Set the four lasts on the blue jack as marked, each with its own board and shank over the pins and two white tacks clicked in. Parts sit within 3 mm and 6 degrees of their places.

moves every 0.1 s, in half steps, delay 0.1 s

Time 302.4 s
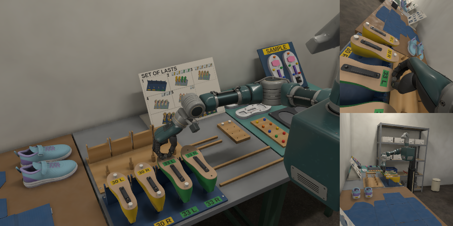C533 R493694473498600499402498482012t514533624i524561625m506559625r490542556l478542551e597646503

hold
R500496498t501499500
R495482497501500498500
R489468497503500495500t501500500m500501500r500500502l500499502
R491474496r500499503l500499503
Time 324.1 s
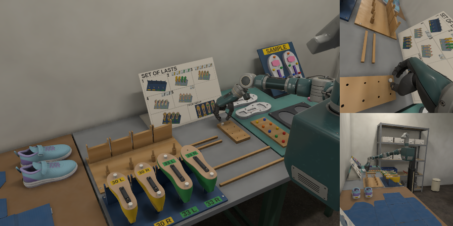C533 R563714563501600500400501510020t514529624i524564626m506564626r490540566l479539559e650651512

R499532496
R499524496
R499514496
hold
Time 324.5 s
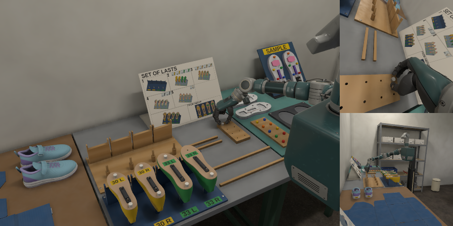C533 R563720563500600499400500510020t514529624i524564626m506564626r490540566l479539559e649655511

R500500498
Rt501502501i500496500m500497500
Rt501504501i500494500m500495500
Rt500504500i500494500m500494500
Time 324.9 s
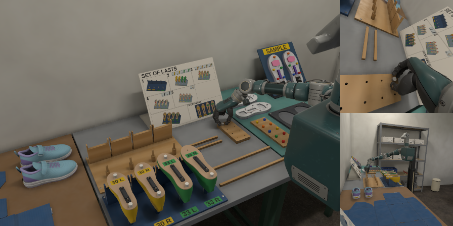C533 R563721563500600500400500510018t515530625i524562626m506562626r490540566l479539559e648655511

Rt500506500i500493500m500494500
Rt500507500i500494500m500494500
Ri500493500m500494500
Rt500504499i500497499m500498499
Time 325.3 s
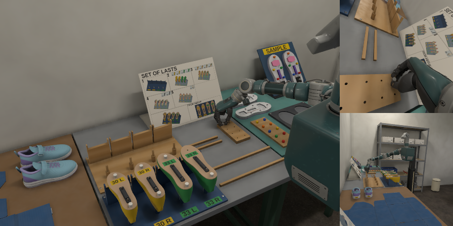C533 R563721563500600500400500510007t515534625i524555626m506556626r490540566l479539559e648655511

Rt501508497i499496498m500497498r500500499l500500499
Rt501513496i498495497m500496497r500500497l500500497
Rt502515495i498495497m499495497
Rt502514495i499496497r500500497l501500497
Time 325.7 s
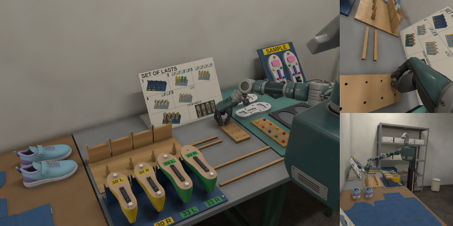C533 R562721563500600499400500510005t514534625i524552626m506555625r490540564l479539557e648655511

Rr500500497
Rt502513496r500500497l501501498
Ri498493497m500494497r500500497l500500498
hold
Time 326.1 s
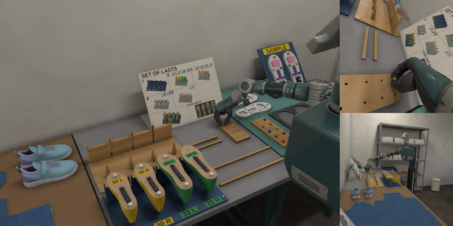C533 R563721563500600499400500510004t515537624i525555626m505556625r491540561l479540555e648655511

R501498496t501511496r500501497l500500498
R501488496
R499472494e505484505
R492454484r499501499l500501499e508476508
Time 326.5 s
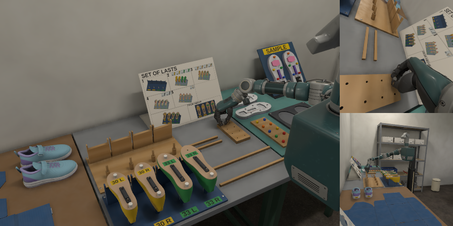C533 R563720563500600499400500510004t515536624i525555626m506556625r491541558l479540552e649655511

R481444468500498500500e512474505
R468440446500494500500
R457442429500490500500t501511497r500501499l500501499
R452450419500490500500
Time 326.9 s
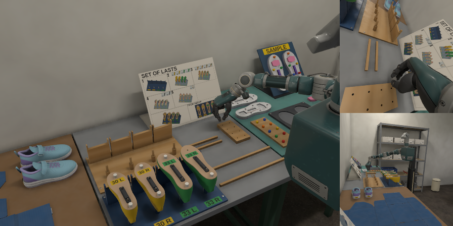C533 R558708554500600500400500507004t515536624i524554626m506555625r490541557l478541552e652649513

R449454416500492500500
R449458414498490500500
R448462412499490502500e479484507
R448464412500490502500
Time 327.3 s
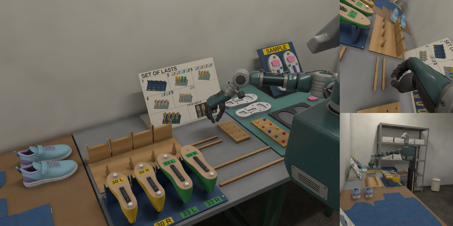C533 R547698536500600500400500499004t515536624i524554626m506555625r490542556l478542551e650646514

R448466412500490500500
R446470411498490500500
R445472409498490500500
R445474409500490500500
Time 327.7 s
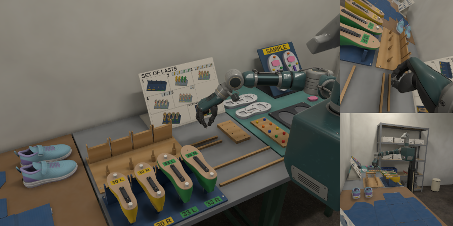C533 R536691517499600499400499492004t515536624i524554626m506555625r490542556l478542551e643644515

R447476408500488500500
R447482408500488500500e444492498
R446486411500490502500
R449496414499490502500
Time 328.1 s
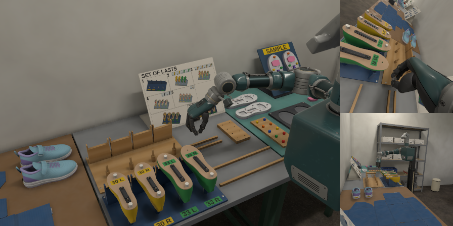C533 R524687498499600499401499484004t515536624i524554626m506555625r490542556l478542551e631642515

R455506423498492500500
R470516448500494500500
R484522471
R495516489
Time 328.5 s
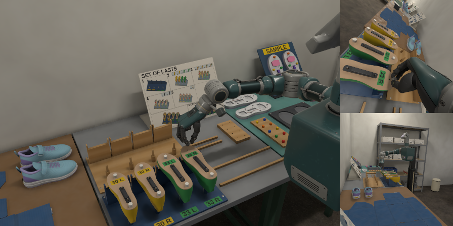C533 R516689484499600499402499478004t515536624i524554626m506555625r490542556l478542551e620644513

R499506494
hold
hold
Ri497492497r500501499
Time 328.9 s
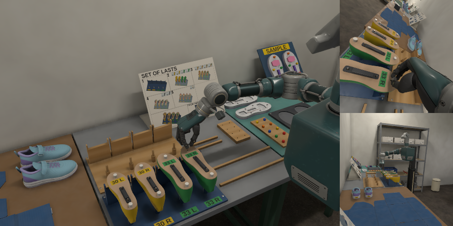C533 R515690484498600499402498478004t515536624i524554626m506555625r490542556l478542551e619645512

R498502499
R498504499
R498506499
R500506498
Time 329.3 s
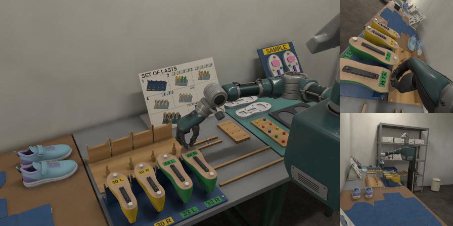C533 R515691484498600499402498478004t515536624i523555626m506555625r490543556l478542551e619646512

R500506498
R500506498
R499508496
R501510496
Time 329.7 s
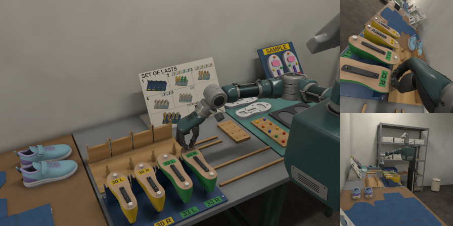C533 R515692484498600499402498478004t515536624i523555626m506555625r490543555l478542551e619646512

R501510496
R500508498
R500504498
hold
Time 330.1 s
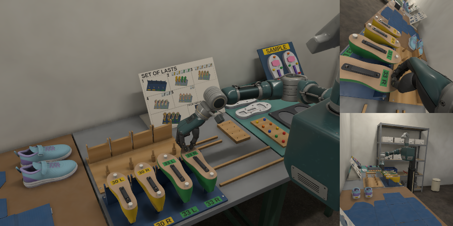C533 R515694484498600499402498478004t515536624i523555626m506555625r490543556l478542551e619648512

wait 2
R501502498
R502502500
R504500499t500509498i499494498m500496499
Rt500503499i500498499m500499499
Rt500499500i500501500m500501500
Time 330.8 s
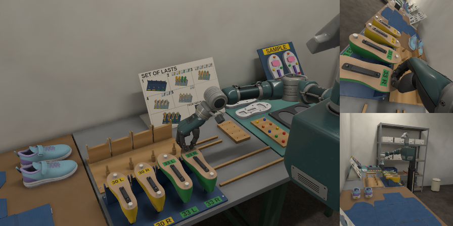C533 R515694484498600499402498478004t515536624i523555626m506556625r490543556l478542551e619648512

R500502498t500498500
Rt500498500i499501500m500501500
Rt500497500i499502500m500502500
Rt500495500i499504500m500505500
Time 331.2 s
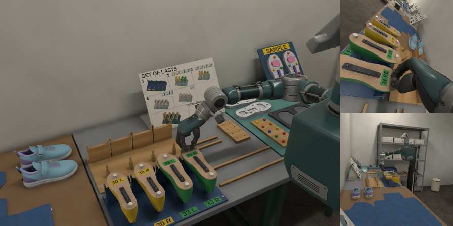C533 R515694484498600499402498478008t515534624i524557626m506557625r490543555l478542551e619648512

Rt500495500i500504499
Rt500495500
Ri500501500
R499496496m500499500
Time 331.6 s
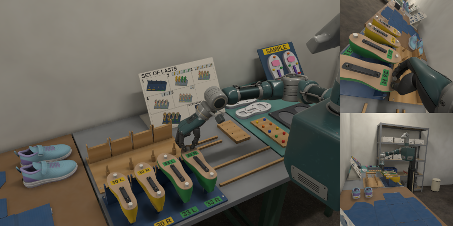C533 R515695484498600499402498478016t515531624i523561625m506562625r490543555l478542551e619648512

R493482498502500500500i500499500m500499500
R489466497503498497500t500501500i500501500r500499502l500499501e482474503
R491474496t500503500m500501500r500498504l500499504
R495490495502500500500r500498507l501498504
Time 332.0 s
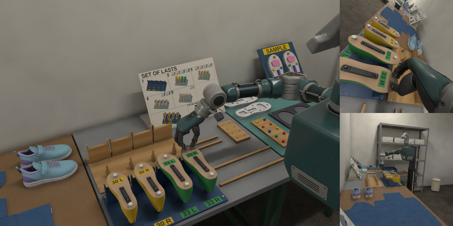C533 R514691484499600500402499478018t514528624i523561625m506561625r490543556l478541551e618645512

Ri501500500m501501500l501499505
R501500498t500502500i501496500m501497500r500499506l501499506
Rt500504500i500494500m501495500
Rt500504500i500494500m500495500
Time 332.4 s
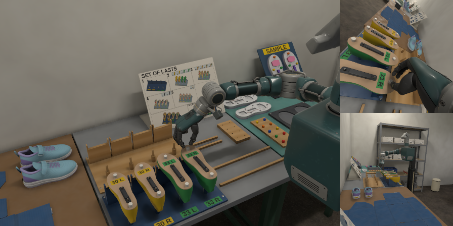C533 R514690484500600500402500478015t515531624i524561626m506561625r490540563l479539557e617644512

Rt500504500i500494500m500495500
R499500496t500504500i500494500m500495500
Rt500504500i500495499m500495500
Rt500504500m500496500
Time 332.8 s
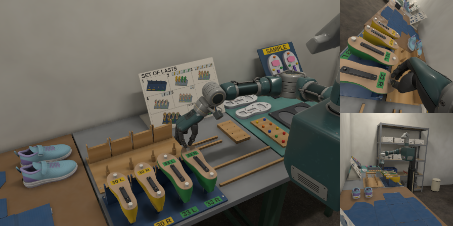C533 R514690484500600500402500478003t515536624i524554626m507555626r490540566l479539560e617644512

R500502498t500504500
R500504498t500504500
R499506496t500503499i499498500m500497499l500500499
R499508496t501508497i499496499m499495498r500501498l500500498
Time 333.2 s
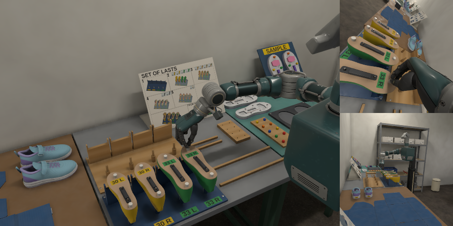C533 R514690484500600500402500478000t515540625i524551625m507551626r490540566l479539560e617644512

R501510498t501507498m499496498r500500497l501500497
R501514498t500504499i499498499m500498499r500500497
R501518498t501505498i499498499r500500497l500500497
R502522500t501509496i499496498m500496497r500500497
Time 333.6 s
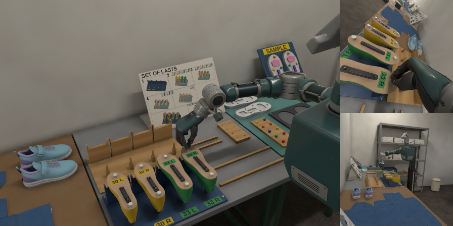C533 R514692484499600500402499478000t515542624i524550625m506550625r490540563l479539557e617645512

R502522500t501510496i499494498m499495497r500500497l500500498
Rm499493497r500500497l501501498
Ri498495498m499494497l501501498
Rr500501498l500501498
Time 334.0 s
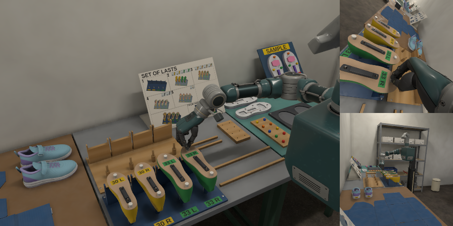C533 R514692484499600500403499478000t515543623i524549625m506550625r491540560l479539554e617646512

hold
R501522498500500498500r499501498l500501498
R501524498499502496500
R501526498r499501499l500501499
Rr500502499
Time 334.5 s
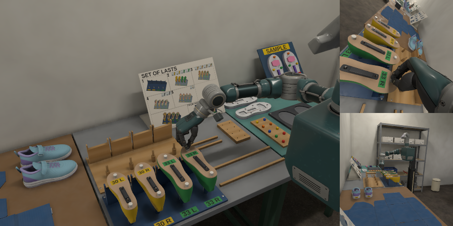C533 R514692484500600500402500478000t515543623i523550625m506550625r490541557l479541551e617646512

hold
hold
R501528498
hold
R501530498
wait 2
R501532498
R501534498
R501534498500498500500
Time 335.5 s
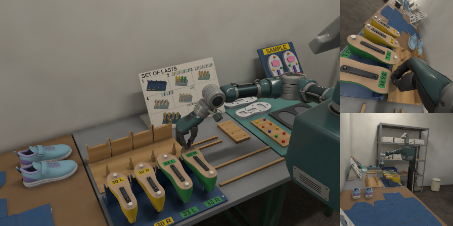C533 R514692484500600500402500479000t515542623i523550625m506550625r490543556l478542551e616646512

hold
R501534498500500498500
hold
R501528498
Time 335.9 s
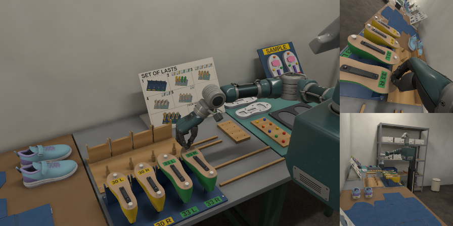C533 R514692484499600500403499478000t515543623i523550625m506550625r490543556l478542551e617646512

R501500498
R503466497t501508498i499496499m500496498
R520436499t500494502i501509502m501510502r500499502l500499501
R547424498t500466504i504533504m502537504r500499503l500499503e542460518
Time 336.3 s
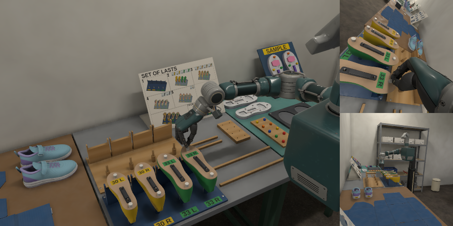C533 R514688484501600500403501478000t515542624i524550625m507550625r490543556l478542551e617645512

R568432501t500452501i501552499m501547502r500498508l501498507e561462519
R577440503t500455497i500539498m499541498r500499505e570466517
R580448504i497524495m498524496
R573456504r500500502l500500502
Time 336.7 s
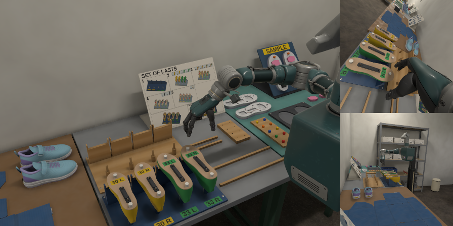C533 R530673485499600500402500478090t515494625i525600626m507600627r490541563l479539558e629636516

R556470502
R537482501r500500502
R518492497r500500502l500500501
hold
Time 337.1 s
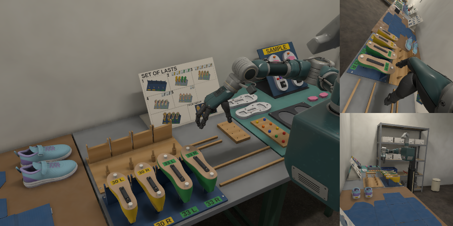C533 R541668486500600500402500478096t515488623i524603625m506606625r490541565l479539559e641633517

hold
hold
hold
hold
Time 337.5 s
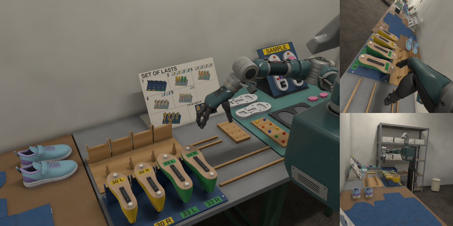C533 R541668486500600500402500478096t515488623i524603625m506606625r490541566l478539560e642633517

hold
hold
hold
hold
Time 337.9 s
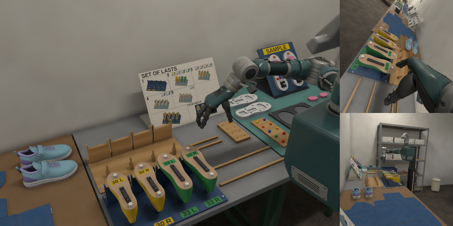C533 R541668486500600500402500478096t515488623i524603625m506606625r490541566l478539560e642633517

hold
hold
hold
hold
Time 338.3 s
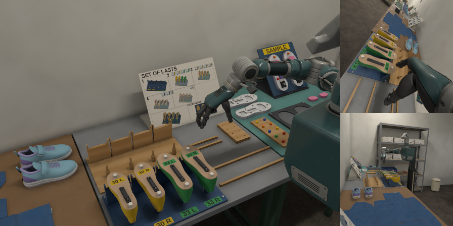C533 R541668486500600500402500478096t515488623i524603625m506606625r490541566l478539560e642633517

done
